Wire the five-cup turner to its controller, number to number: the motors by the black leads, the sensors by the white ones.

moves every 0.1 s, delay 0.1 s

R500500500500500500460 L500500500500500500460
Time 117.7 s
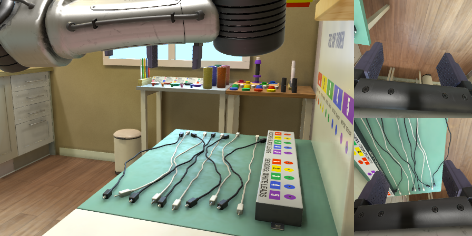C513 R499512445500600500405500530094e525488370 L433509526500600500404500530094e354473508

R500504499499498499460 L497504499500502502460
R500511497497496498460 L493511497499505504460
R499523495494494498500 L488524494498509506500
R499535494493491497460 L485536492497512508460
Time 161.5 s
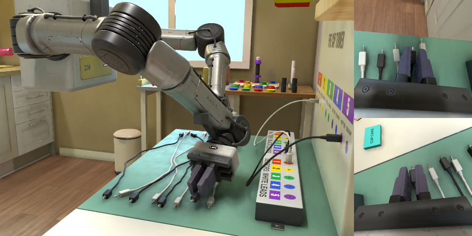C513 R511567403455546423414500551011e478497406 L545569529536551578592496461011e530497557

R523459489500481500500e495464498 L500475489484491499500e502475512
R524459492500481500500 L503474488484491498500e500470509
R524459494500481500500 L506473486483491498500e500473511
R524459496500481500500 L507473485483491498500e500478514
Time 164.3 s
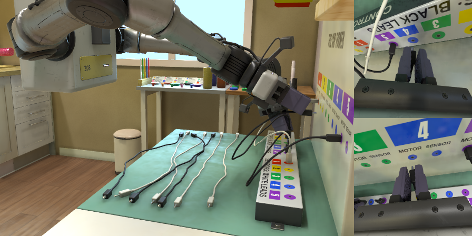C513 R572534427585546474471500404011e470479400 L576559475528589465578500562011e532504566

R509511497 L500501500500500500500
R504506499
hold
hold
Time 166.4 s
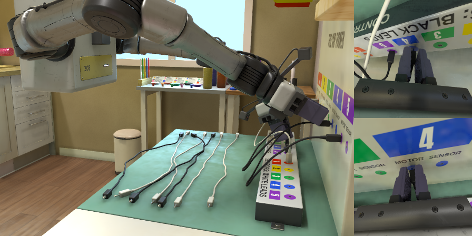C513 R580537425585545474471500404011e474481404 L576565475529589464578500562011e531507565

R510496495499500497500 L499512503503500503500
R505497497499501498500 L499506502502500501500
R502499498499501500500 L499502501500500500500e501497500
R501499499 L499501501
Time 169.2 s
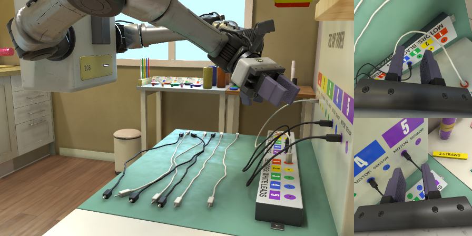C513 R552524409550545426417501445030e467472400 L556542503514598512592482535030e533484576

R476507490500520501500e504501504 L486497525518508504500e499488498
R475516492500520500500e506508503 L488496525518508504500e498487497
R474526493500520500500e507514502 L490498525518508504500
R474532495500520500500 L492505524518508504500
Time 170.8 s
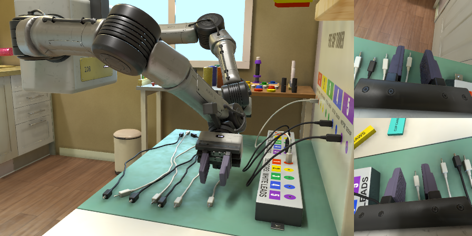C513 R518565408473546415405500530030e478497405 L553561533521550584597497477030e531488560

L501513501
L500508500
hold
hold
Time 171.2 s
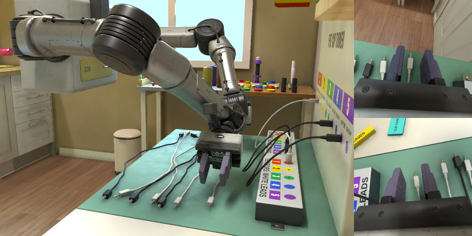C513 R518565407473546415405500530030e478498405 L554565534523546586597500475030e530493556

hold
R500505500500497500488 L501504501500499500488
R499510499499495500500 L502510502500498500500
R499517499 L501517502
R500521500e503510505 L500521500
R500519500e504509506 L500519500
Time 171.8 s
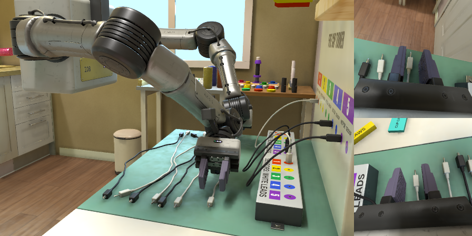C513 R518569407477545414403500526029e478500406 L554569534521546587597500477021e530496556

R500513500 L500513500
R500508500 L500508500
hold
hold
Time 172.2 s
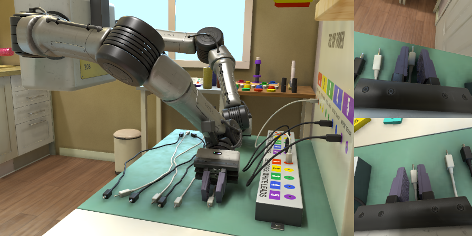C513 R518574407476545414404500526018e479503408 L554574534521545587597500477018e529500554

R500502500501499500482 L500501500500500500482
hold
hold
hold
hold
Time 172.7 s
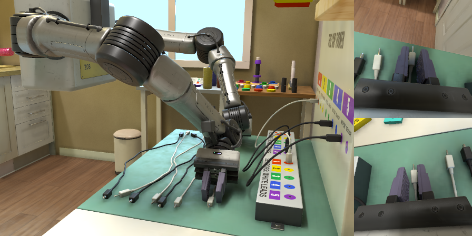C513 R518574407477545414403500526017e479502407 L554574534521545587597500477013e529500554

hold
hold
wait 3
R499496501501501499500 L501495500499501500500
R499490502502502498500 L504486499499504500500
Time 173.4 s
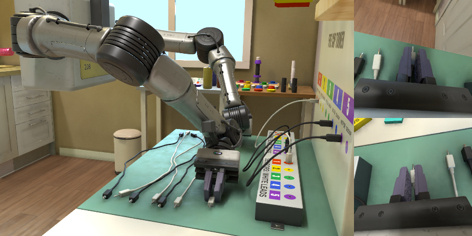C513 R518574407477546414403500526010e479502407 L554574534521545587597500476010e529500554

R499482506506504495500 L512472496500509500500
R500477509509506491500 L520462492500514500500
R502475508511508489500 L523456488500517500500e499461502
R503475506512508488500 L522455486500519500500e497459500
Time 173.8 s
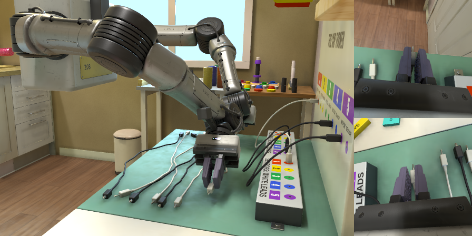C513 R518566410477558422406508534011e475497402 L561560531536546581591500459010e530488556

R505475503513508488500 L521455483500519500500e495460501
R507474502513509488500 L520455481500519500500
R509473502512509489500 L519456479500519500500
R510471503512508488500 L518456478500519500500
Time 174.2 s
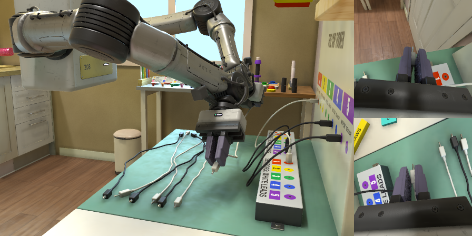C513 R520556411479573435412515546010e470492398 L569543525555546570579500438010e528476556

R511471503512508488500 L516459476500519500500
R512471503512508488500e489485493 L515464475500519499500
R514474503512508489500 L513476473500519499500
R515478503513508488500 L512487472500519500500e500498503
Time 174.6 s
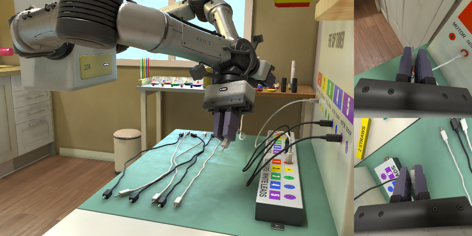C513 R526542413487587453423520560010e464486393 L576526513574545550556500417010e525462558

R516490504513509488500 L510496471500519500500e503505503
R516500504512508488500 L509499472500519500500e504508504
R517506504512508488500 L506501471500519500500e504510503
R518506504512508488500 L505501470500519500500e503508502
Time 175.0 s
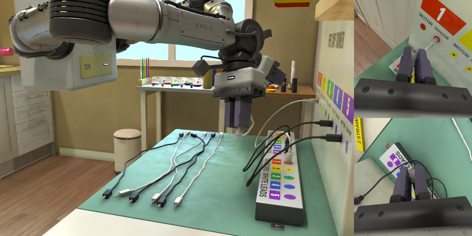C513 R532540414496595469433521571010e462486392 L580525503584545531535500406010e526464558

R519504504512508488500 L503500469500520500500
R520502504512508488500 L502500468500520500500
R521501503513508488500 L499500468500519500500
R521500502513508488500 L497501469500519500500
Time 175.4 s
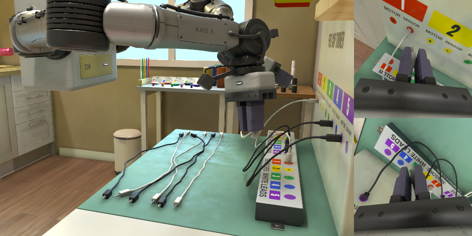C513 R541542416512599488447517583010e460491391 L581525488589545504504501400010e526467558

R522501502512509488500 L497501470500519500500
R523503503512509488500 L499503472500519500500
R523512506512508488500 L503508474499517500500
R524522509512508487500 L507515478499514500500
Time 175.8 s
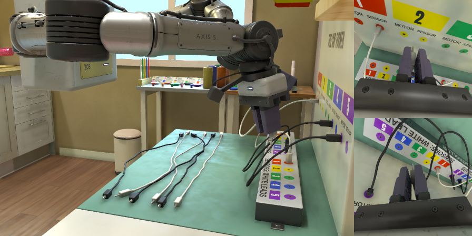C513 R551544418528596503460509591010e460495391 L580526476587545480478500403010e527469557

R523530512511508488500 L512521485500508500500
R522531515510507489500 L516522491500503500500
R518528519507504493500 L515519495e500515490
R513522522 L511515497
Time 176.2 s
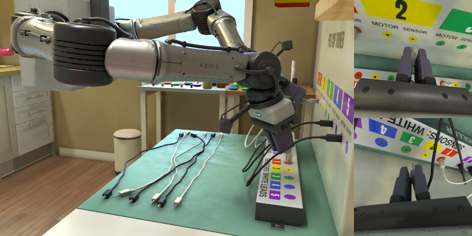C513 R560556424542590513470500595010e463505393 L586535471585545474470500405010e528477553

R508512520501500499500e512504509 L507508499
R505504515
R503500507
hold
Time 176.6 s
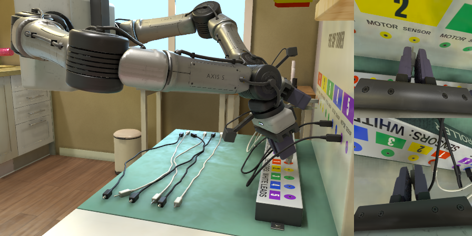C513 R562559430543589514470500595010e466506396 L588537471585545474470500404010e528478552

hold
R499500500
hold
hold
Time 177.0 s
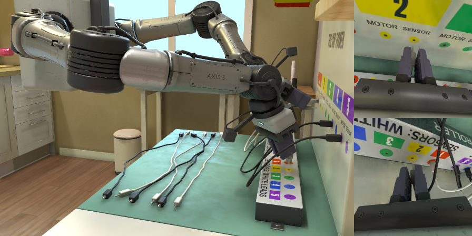C513 R562559430543589514470500595010e466506396 L588537471585545474470500404010e528478552

R500503500500500499500 L503500498
R500507501500501498500 L507500497e501508499
R500509501 L508500497e502511501
R500507500 L508500498e502511502
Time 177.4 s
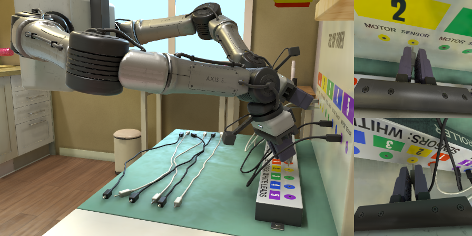C513 R562561430545589513471500596010e466507396 L590537470585545474470500404010e528481552

R500506500 L507500498
R500507499 L506499498
R499510500500500501500 L508499498500500499500
R498515499500500503500 L512498498499500498500
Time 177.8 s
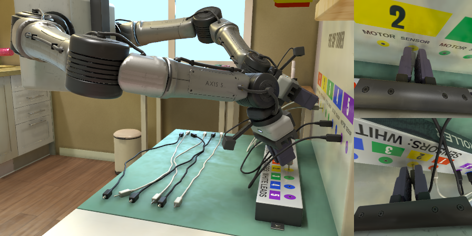C513 R563563430545588514471500596010e466508396 L592537469585546474470500404010e528483552

R497516499499500504500 L514497498
R496515499499500504500 L513496499499500497500
R496510499499500503500 L507497500500500498500
R498503500500500501500 L503499500500499500500
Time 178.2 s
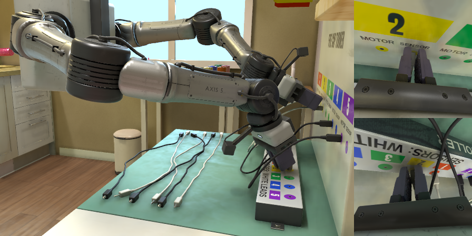C513 R563566430545588514471500596010e466510397 L594537468585545473470500405010e528484551

R498501500 L501499500
hold
hold
R498501500500500501510 L501500500500500500510
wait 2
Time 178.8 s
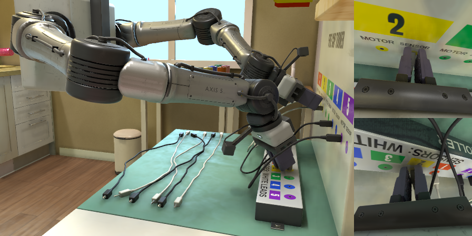C513 R563566430546588514471500596010e466510396 L594537468585546473470500405010e528484551

hold
hold
L500500500
R500497499 L498498500
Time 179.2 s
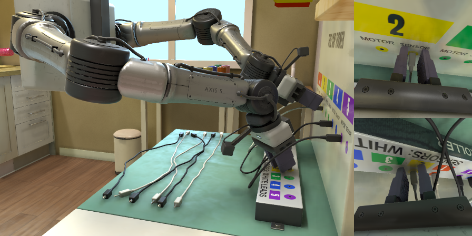C513 R562566430545588514471500596020e466510396 L595537468585545474470500405020e528484551

R497489499 L494493502
R494477498e494486493 L487487504
R490461497e490477489 L479478509500498500500
R485452496499499501510 L476474514500495500510
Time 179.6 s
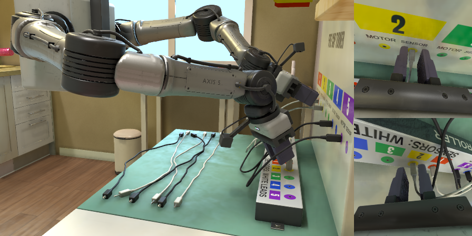C513 R560557429545588514471500596020e463505394 L589532470585545474471500404020e528479554

R475453495497498504500 L480477523500490500500
R465464496494496507500 L486484530500484500500
R455481499490493510500 L491492533500480500500
R449496501488492512500 L494498533500480500500
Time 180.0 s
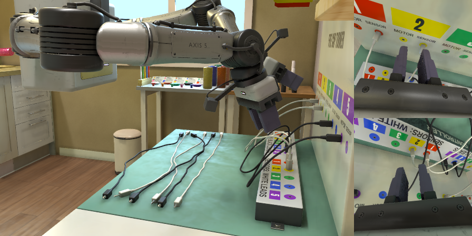C513 R546542428537593508465506594030e456496388 L583524481589545492491500400030e528471559

R446504502487491513500e483489491 L495501534500480500500e500496502
R446505502487491514500e484489492 L493501534500479500500e499494502
R447505501487491514500e485490493 L491500532500479500500
R447503500487492514500 L489500532501479501500
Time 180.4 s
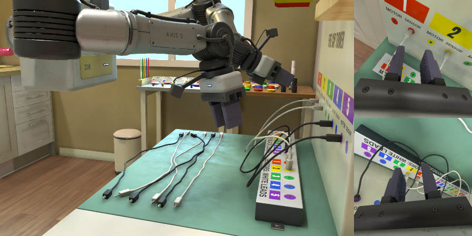C513 R527543428521598496454514587030e450493385 L580525493588545514516499401030e528470560

R447501500487492514500 L486500532501479501500
R448499499487491514500 L484500531500479500500
R449498498487491514500 L482501530500479500500
R450497498486492514500 L481501530500479500500
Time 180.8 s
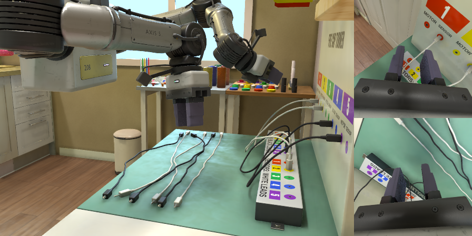C513 R502542428503597476439520576030e443490382 L573524508579545542547500412030e528470562

R451495498486492514500 L479500529500479500500e499494501
R456497497487491513500e495492499 L477500527500480500500e496487496
R464504494487491514500e501488501 L475500525501480500500e493482493
R474512491487492514500e510486505 L473501523501479501500e492482492
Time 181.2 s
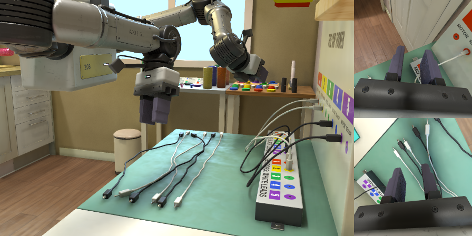C513 R484542426489590458426521564030e441486381 L564525519564545562570500429030e527465562

R484517489487492514500e516491507 L473500522500479500500e491481491
R491520487487491513500e518500508 L473499521500479500500e490481490
R493521488487491513500 L473500518500479500500e489482489
R494520488487492513500 L473501516500479500500e493489493
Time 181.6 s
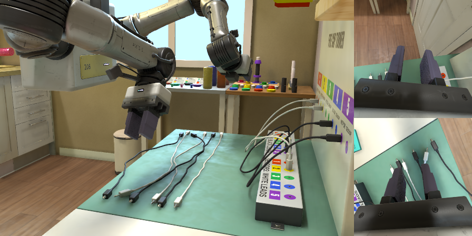C513 R479550421480577440415517550030e448485384 L552524528543545578588500452030e523457559

R496518489487492513500 L474503513500479501500e496494494
R498517490487492513500e526501514 L474508512500479501500e496496493
R500515491487491513500e529498517 L473517509500479500500e500506492
R501514491487492512500e527502516 L472527507500480500500e506518495
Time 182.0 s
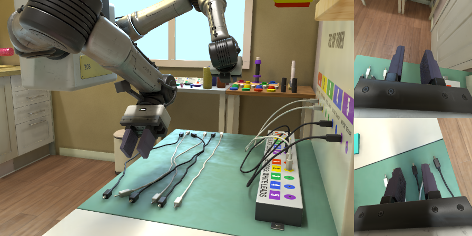C513 R478557417475559424407508537030e458487390 L541528533518545587598500480030e522456556

R501515492489492511500e524507516 L472533505500480500500e509525496
R501516494491494510500e521507515 L472536504500479500500e509527496
R501515496495496506500e514508510 L472536501500479500500
R501512499e507507505 L472536499499480500500
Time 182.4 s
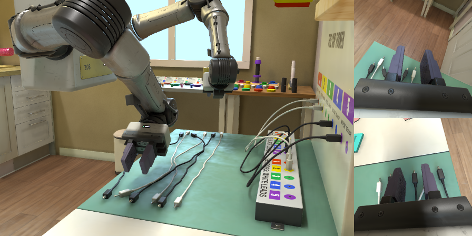C513 R478563414475546415404500528030e465489394 L531541535495545589600500506030e525464554

L472536496499480500500e509533500
R500502500500500500500 L473536495500480500500e509535503
R500500500 L476535494500482500500e507534502
L480532494500485500500e504529500
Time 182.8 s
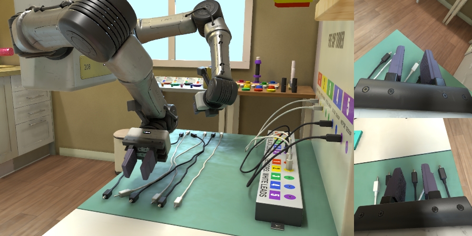C513 R478565414475545414404500528030e467491396 L518557532467545583593500537030e529481554

L488525496499491500500e502521498
L496516498e500511497
L500507500
L500502500500500500500
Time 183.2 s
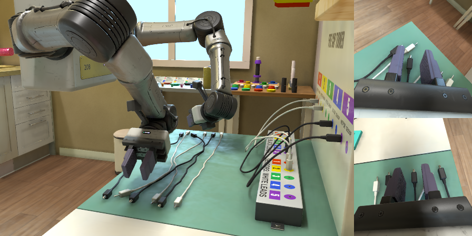C513 R478565414475545414404500528030e467491396 L515565531461546580590500544030e529487553

hold
hold
R500505495500502500489 L501504501500501501489
R500510490500504500500 L500510502
R500517491 L499517502500501500500
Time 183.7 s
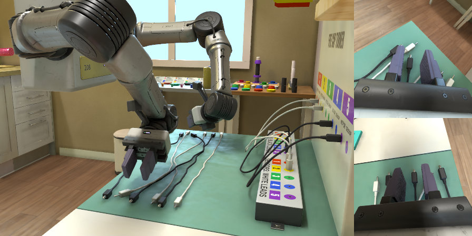C513 R478566413474545415404500529030e466492395 L516566532461545580590500544030e529489553

R500521495 L499521500
R500520499 L500519500
R500514500 L500514500
R500507500
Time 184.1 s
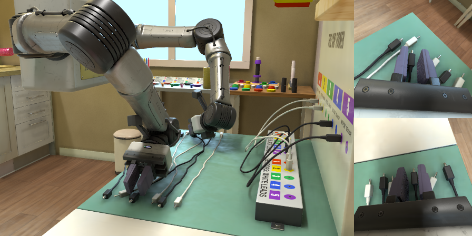C513 R478573411472544415405500531019e468496396 L515574532461545580590500543019e529495552

L500502501
R498506504501500499481 L500501502499500500481
hold
hold
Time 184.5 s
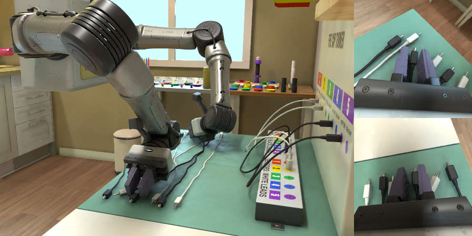C513 R479574410472544415405500531019e468497396 L515574531461545580590500543019e529495552

hold
hold
hold
hold
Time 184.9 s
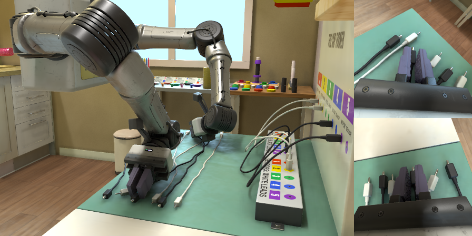C513 R479574411472545415405500531011e468497396 L516574532462545580590500543011e529495552

hold
R499496500501499500500 L498496500499500500500
R503487500501497500500 L499490498497500499500
R514473498501491499500 L503483493492499495500e501475506
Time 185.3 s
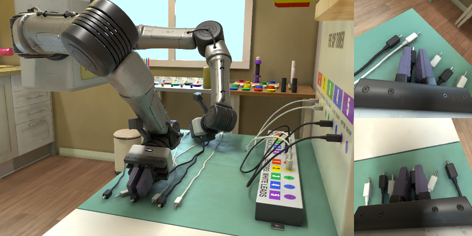C513 R479573411473546415405500530011e467495395 L515574532462546580590500543011e529494553

R526463497501485498500e497466499 L508480488487498492500e502471511
R535458499501482498500e499461503 L514479486485498490500e505478521
R541459503501482498500 L518480487485497491500e506485526
R544461507501483498500 L522480488485497491500e503481521
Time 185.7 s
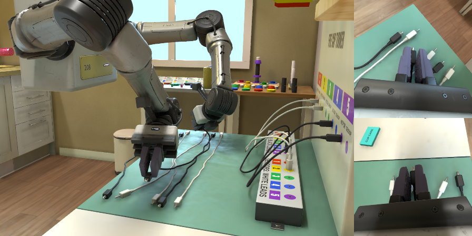C513 R488560410490547412401502512011e466484395 L518566527466562571589498545011e530485557

R545462509501483498500 L525479487485498491500e501479517
R545463510501483498500 L526478486486498491500e500480515
R545463511501483498500 L526477486486498492500e499480515
R545463513501484498500 L527476485486498492500
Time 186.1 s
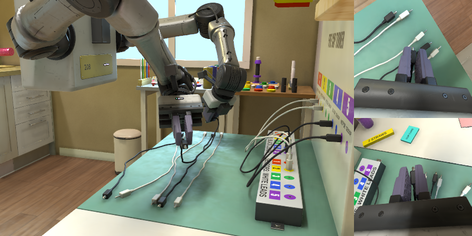C513 R507544413513549414401504488011e467470399 L528558522473579555587497548011e531477565

R545464515502484498500 L528475484486498491500
R546469517502482497500 L529473483485498490500
R548477520502481497500e504498505 L532473481484498490500
R549488523501480498500e509513502 L534482480484498490500
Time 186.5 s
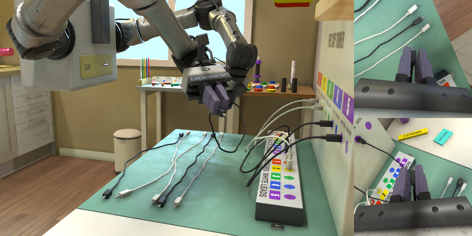C513 R526529420534550421407508465011e467461403 L540547515483592536586496552011e530470571

R550496524501480498500e512520502 L535491479484498490500
R548500526502480497500 L535499479483498490500
R547501528502480497500 L536503479483497489500e502506503
R545501530502480497500 L537503479483497489500
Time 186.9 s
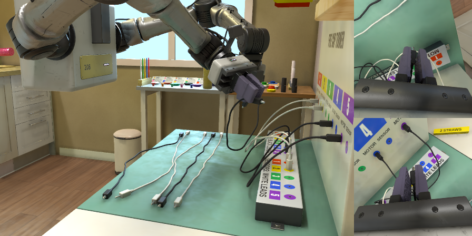C513 R549526431559550437423512437011e473467407 L557542506497599510583497556011e530470574

R544501531502480497500 L536502478483498489500
R541501531502480498500 L534509477483498490500
R537500532502480498500 L531516476483498490500
R529501531502480498500 L527526474483497489500e504524493
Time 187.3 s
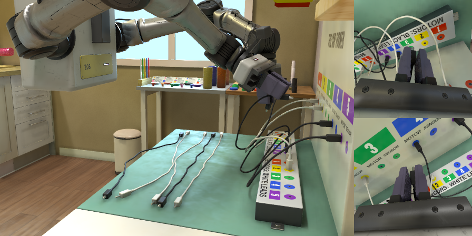C513 R567525444576549457444516419011e479469412 L571544496512598487580498559011e532477573

R522504528502480498500 L521532473483497490500e502523492
R519511521502483498500 L513534479488499493500e502525491
R519518513502488498500 L507529487493500495500e501521494
R519523505501493499500 L503519494e500512496
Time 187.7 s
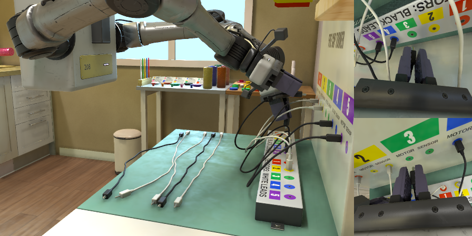C513 R577527455586547479467519407011e482474414 L580556487525592468579500562011e533486570

R518524499 L501510498
R514519496
R509513496
R504507498
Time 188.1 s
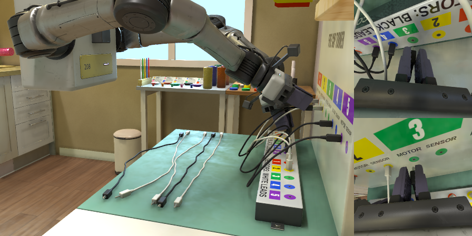C513 R583535455587547483471519406011e485479416 L580559486526591467579500562011e533488569

hold
hold
hold
R505500498 L500504500498499499500
